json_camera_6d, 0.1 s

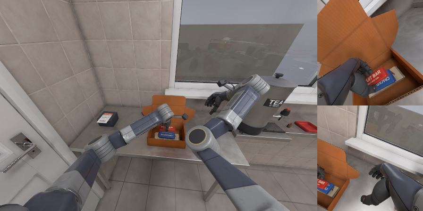R 294 14 613, -34 76 56, 10 -56 82, 67, tips 15 6 125, 21 87 126, 4 87 126, -12 88 122, -27 88 110. L 55 143 695, 0 83 56, -10 56 -82, 30, tips 15 -22 124, 21 -67 126, 4 -67 125, -12 -66 122, -27 -64 110. Base. Camera 625, 0 -83 -56
{"right": {"position": [0.294, 0.014, 0.613], "rotation": [-0.937, -0.330, -0.115, 0.096, -0.560, 0.823], "gripper": 0.067, "thumb": [0.015, 0.006, 0.125], "index": [0.021, 0.087, 0.126], "middle": [0.004, 0.087, 0.126], "ring": [-0.012, 0.088, 0.122], "little": [-0.027, 0.088, 0.110]}, "left": {"position": [0.055, 0.143, 0.695], "rotation": [0.995, 0.055, -0.085, -0.101, 0.557, -0.824], "gripper": 0.030, "thumb": [0.015, -0.022, 0.124], "index": [0.021, -0.067, 0.126], "middle": [0.004, -0.067, 0.125], "ring": [-0.012, -0.066, 0.122], "little": [-0.027, -0.064, 0.110]}, "base": [0.000, 0.000, 0.000]}

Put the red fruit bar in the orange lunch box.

{"right": {"position": [0.294, 0.014, 0.613], "rotation": [-0.937, -0.330, -0.115, 0.096, -0.560, 0.823], "gripper": 0.067, "thumb": [0.014, 0.005, 0.125], "index": [0.021, 0.087, 0.125], "middle": [0.004, 0.088, 0.126], "ring": [-0.012, 0.088, 0.122], "little": [-0.028, 0.090, 0.110]}, "left": {"position": [0.055, 0.156, 0.709], "rotation": [0.995, 0.055, -0.085, -0.102, 0.558, -0.824], "gripper": 0.015, "thumb": [0.016, -0.043, 0.119], "index": [0.021, -0.055, 0.122], "middle": [0.004, -0.063, 0.124], "ring": [-0.012, -0.063, 0.121], "little": [-0.027, -0.064, 0.110]}, "base": [0.000, 0.000, 0.000]}
